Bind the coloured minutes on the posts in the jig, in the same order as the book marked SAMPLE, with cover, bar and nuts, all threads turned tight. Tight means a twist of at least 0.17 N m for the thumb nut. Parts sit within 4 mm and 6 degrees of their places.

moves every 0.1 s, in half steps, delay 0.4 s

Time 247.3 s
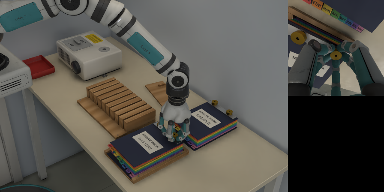C534 R530733531500600500509500400018t500483645i516494645m510514645r490514645l484495645e451607540

R498496500500606500500i483519487m488485488r510483488
R498496500500606500500i484516488m489486489r509484489l518502490
R496494500500578500500t500506497i492506495m495493495r505492495l509501495
R496492500500534500500t500499500i500499500m501499500r501500500l500501500
Rm501500500r501501500
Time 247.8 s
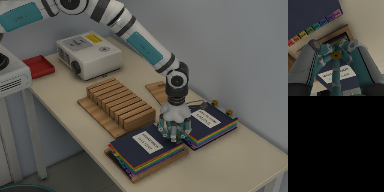C534 R530733532500600500422500437018t500483645i514490645m511513645r490514645l484495645e451606540

Ri501500500m501500500r500501500l500500499
R498494500500474500500t500500499m501500499l500500499
R498496500500432500500t500499499i501500499m501501499r499501499l499500499
R498498500500404500500t500498499i503500499m502502499r499502499l498499499
R498498500500396500500t500498500i503499499m502502500l497499500
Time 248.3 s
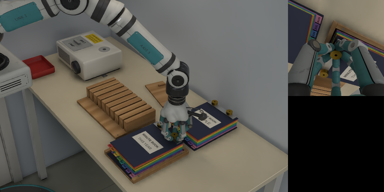C534 R530733532500600500401500487021t500481646i515489645m511514645r489515646l482495646e450606540

R498498502500394500500
R498498500500394500500i502500501m501502501r499501501
R496498500500394500500t500498501i503502501m501502501r498502501l498499501
R496498500500394500500i504503501m501502501
R498496500500394500500t500497501i503502501m501502501r498502501l498499501
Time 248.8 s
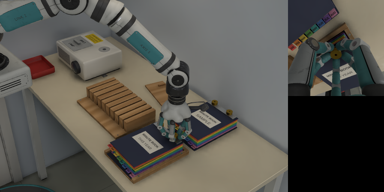C534 R530732531500600500427500432026t500479645i518489645m513516645r488517645l480494644e450606540

R498496500500396500500t500498501i502501501l498499501
R498498500500396500500r499501501
R498498500500394500500i501501501
R498498500500394500500
R498498500500394500500
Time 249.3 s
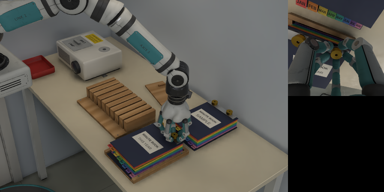C534 R530732532500600500517500401031t500477646i522491645m514519646r486519646l478493646e450606540

R498498500500394500500
R498496500498396500500
R496496502498396500500
R496498502500394500500
R498498500500394500500
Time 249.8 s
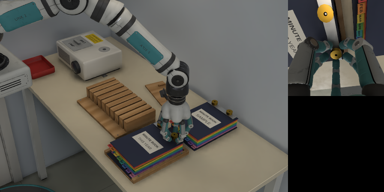C534 R530732531500600500591500460033t500475647i524492647m515519646r485520647l477492646e450606540

R498498500500394500500
R498498500500394500500
R498498500500396500500
R498496500500396500500
R498496500498394500500
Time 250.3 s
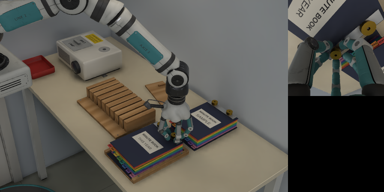C534 R530732532500600500584500554033t500475647i524492647m515519646r485520647l477492646e450606540

R498498500498394500500
R496498502500394500500
R496498500500394500500
R498496500500394500500
R498496500500396500500
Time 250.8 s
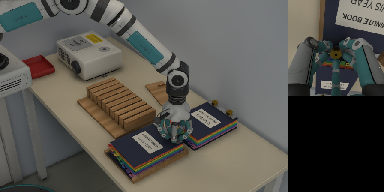C534 R530732532500600500512500599033t500475647i524492647m515519646r485520647l477492646e450606540

R498498500500408500500
R498498500500446500500
hold
hold
Rt500501500i499500500
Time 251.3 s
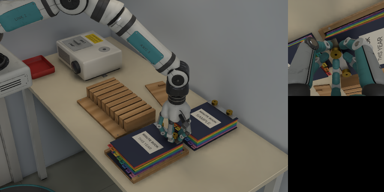C534 R530732532500600500418500557033t500475647i524492647m515519646r485520647l477492646e450606540

R496498500500502498500t500504500i496501500m498498501r502497500l503501501
Rt500505500i495502500m497497501r503496500l504501501
R498498500500506500500t500505500i495502500r503496500l505502500
R498498500500542500500t500501500i498501499m499499499r501499500l502501499
R498498502500582500500t500506497i491503495m494492495r505493496l509503495
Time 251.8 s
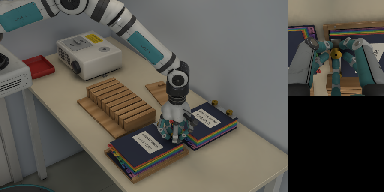C534 R530732532500600500407500536033t500475647i524492647m515519646r485520647l477492646e451606540

R496498502500602500500t500511494i484505491m490486491r509487491l516505491
R498498500500606500500t500514493i481507489m488484489r512484489l519506489
R498496500500606498500t500515491i478509486m488484488r512483488l521506487
R498496500500606498500t500514492r512484489
R496496500502606500500i480508487r511485489l520504488
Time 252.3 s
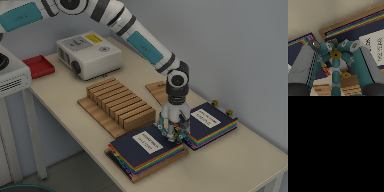C534 R530733532500600500429500570021t500481646i518494646m510514645r489515645l483495645e450606540

R496496500502606500500t500513493m489485489
R498496500500606500500i481508488l519503489
R498496502500606500500
R496496502500604500500t500512493i482508488m490486490r511486490
R496496500500604500500
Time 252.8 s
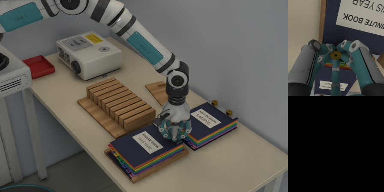C534 R530733532500600500520500598018t500483645i516494645m510513645r489514645l483496645e450606540

R496496500500606500500t500511494i483508489m490486491r511487491l518502490
R496496500500606498500
R496496500500606498500
R496496500502606500500i483508490m491486491r511488491
R496498500502606500500i484508490m491487491l517502491
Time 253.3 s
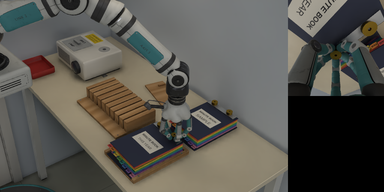C534 R530733532500600500592500538018t500483645i516494645m510514645r489514645l483495645e451606540

R496498502500606500500t500510495r510488491
R496496502500606500500i484507490l516501491
R498498502500606500500
R496498500500606500500t500509495i485507491m492488492r509489492l515501492
R496496500500604498500r509490493
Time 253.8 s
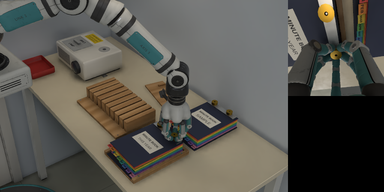C534 R530733531500600500588500452018t500483645i517494646m510514645r490514645l484495645e450606540

R496498500500604498500t500508496i486507492m492489493l514500493
R498498502502606500500r508491494
R498498502502606500500l513500493
R498498502500606500500i487506492
R496498502500606500500t500507496m493490493r507492494l512500494
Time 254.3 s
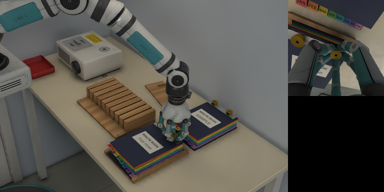C534 R530733531501600499499499400018t500483645i517494646m510514645r490514645l484495645e450606540

R496498500500606498500
R498498500500606498500i488506493m493491494r507493495
R498496502500578500500t500504498i494503497m497496497r503497498l506500497
R498494500500534500500t500501500i500501500m500500501r500500501l500501500
Rt500499500i501500500r500501500l499500500
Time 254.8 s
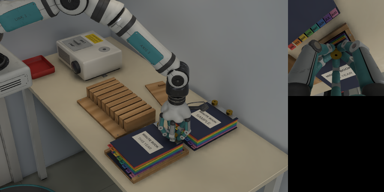C534 R530733532500600500416500446019t500482646i517494646m510514645r490514645l484495645e451606540

Rm500501500r499501500
R498496500500474500500t500499499i501500499m500501499l500499499
R498496500500432500500t500499499m501501499r499501499l499499499
R498498500500404500500t500496500i503499500m503503500r498503500l496498500
R496498500500396500500t500496500m503503499l497499500
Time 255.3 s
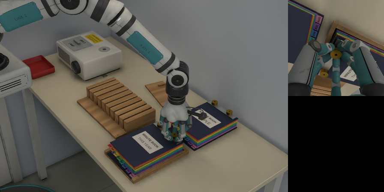C534 R530732532500600500401500487022t500481646i519493647m511515646r489516646l482495646e450606540

R498498500500394500500t500498500r499502500
R498496500500394500500t500499500i502500500m501502500r499501500l498499500
R498498500500394500500t500499500i502500500m501502501r499501500l498499501
R498498500500394500500t500499501r499501501
R498498500500394500500t500499501r499501501
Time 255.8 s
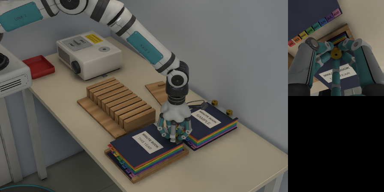C534 R530732532500600500427500432028t500477646i521493646m513517646r487518646l479494645e450606540

R496496502500396500500t500499501m500501501r499501501l499500501
R496498502500396500500
R498498500498394500500
R498498500498394500500
R498496500500394500500
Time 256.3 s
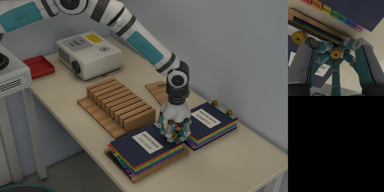C534 R530732532500600500526500404033t500476647i523493646m514520646r486520646l477493646e450606540

R498496500500394500500
R498498500500396500500
R498498500500396500500
R498498500500394500500
R498498500498394500500
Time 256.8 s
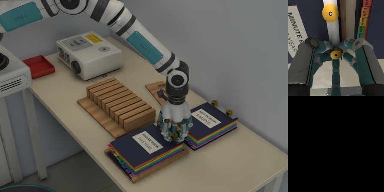C534 R530732532500600500595500469034t500475647i523493646m514521647r486520647l476493647e450606540

R496498500498394500500
R496496502500394500500
R498496500500394500500
R498498500500396500500
R498498500500396500500
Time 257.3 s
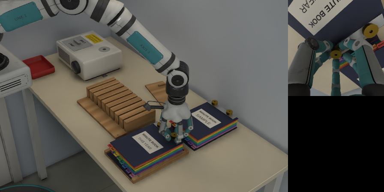C534 R530732532500600500579500562034t500475647i523493646m514521647r486520647l476493647e450606540

R498498500498394500500
R498498500498394500500
R496498502500394500500
R498496500500394500500
R498496500500396500500
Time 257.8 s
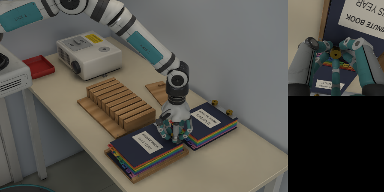C534 R530732532500600500492500600034t500475647i523493646m514521647r486520647l476493647e450606540

R498498500500408500500
R496498500500446500500
hold
hold
R498498500t500501500m500499500r501499500l501500500
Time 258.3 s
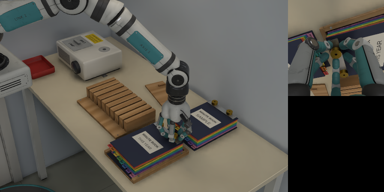C534 R530732532500600500413500550034t500475647i523493646m514521647r486520647l476493647e450606540

Rt500505500i497501500m498496500r503497500l504501500
R498500500i496501500m497496500r503496500l505501500
R498500500500508500500t500505500m497496500r503496500l505502500
R498498500500544500500i496501500m498497500
R496498500500582500500t500507497i491503496m494492495r506491495l510503495
R496498500500600498500t500511493i485505491m490487490r510486490l516505490
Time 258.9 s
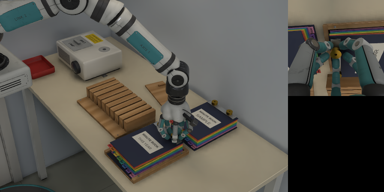C534 R530732532500600500407500536029t500478647i522493646m514519647r487518647l478493647e450606540

R498498500500606498500t500508495i490504494m494491494r507490493l511503493
R498498500500606500500t500507496i492503495m495493495r506492494l510502494
R498496500500606500500t500509496i488504494m493491494r508489493l513502493
R496496500500606500500t500513493i484506490m489487490r510486489l518503489
R496496500502606500500r510485489
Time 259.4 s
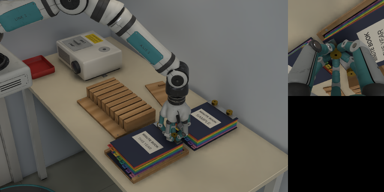C534 R530733532501600500444501583018t500482646i517494645m510513645r490514646l483496646e450606540

R496496500502606500500t500512493r510485490l518503490
R496496500500606500500m490488491r510486490l517502490
R496496500500606500500i485505491
R498496500500606498500
R496496500500606498500
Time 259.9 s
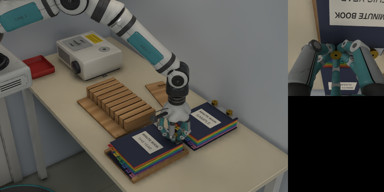C534 R530733532500600500538500592018t500483645i517494645m510514645r490514645l483496645e451606540

R496496502500604500500
R498496502502604500500
R498496500502606500500
R496496500500606500500
R498496500500606500500
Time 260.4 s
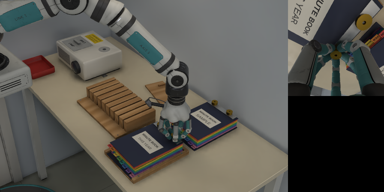C534 R530733532501600499598499519018t500483645i517494645m510514645r490514645l483496645e450606540

R498496502500606498500
R496496500500606498500
R498496500500606500500
R498496500500606500500l518501490
R498496502500606498500
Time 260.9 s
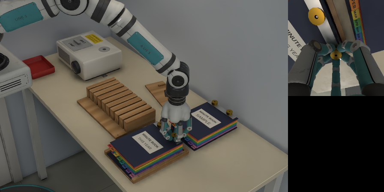C534 R530733532500600500570500429018t500483645i517494645m510514645r490514645l483496645e451607540

R498496502500606498500
R498496500500606498500
R498496500500606500500
R498496500500606500500i484505490m489487491
R498496500500606498500
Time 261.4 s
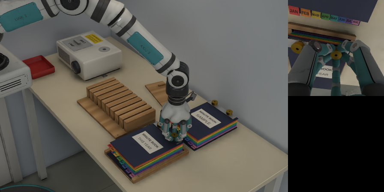C534 R530733532500600500489500401018t500483645i517494645m510514645r490514645l484495645e451607540

R498496500500604498500m490488491l517502490
R498496502500578498500t500506497i492503496m495495496r502491496l509501496
R498494502t500501500i500500501m501500500r497499500l500501500
R498494500500508500500t500499500i501500500m501500500
R498494500m501500500r497499500l499500500
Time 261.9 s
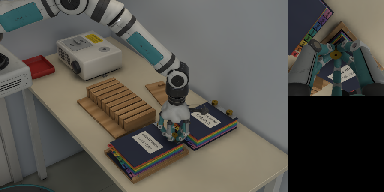C534 R530733532500600500407500463018t500483645i517494645m509513645r494516645l483495645e451607540

R498496500500474500500t500499499i501500499m501500499r498499500l500500499
R498496500500430500500t500499499i501499499m501501499r498500500l499499499
R498496500500402500500t500497499i503498499m502503499r498502499l497499499
R496498500500396500500t500497500i502499500
R496498500500396500500t500498500i501500500m502502500l498500500
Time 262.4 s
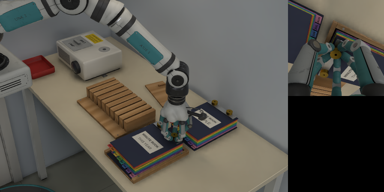C534 R530733532500600500401500486022t500481646i519494645m511515646r491517646l481495646e450606540

R498498500500394500500t500498501i501500501m501501501r498502501l498499501
R498498500500394500500i502500501m501502501
R498498500500394500500t500498501m501502501r498501501l498499501
R498498500500394500500i502500501m501502501r498501501l498499501
R498498500500394500500
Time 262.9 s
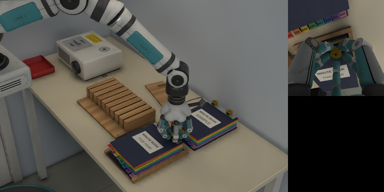C534 R530732532500600500450500413028t500478645i521493645m513518645r488518645l479494645e450606540

R496498500500396500500
R496496500500396500500
R498496502498394500500
R498498502498394500500
R498498500500394500500
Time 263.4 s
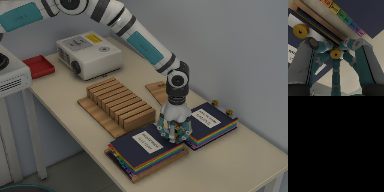C534 R530733532500600500536500407033t500476646i523493646m514520646r486520646l477493646e450606540

R498498498500394500500
R498498500500396500500
R498498502500396500500
R498496500500394500500
R496496500500394500500
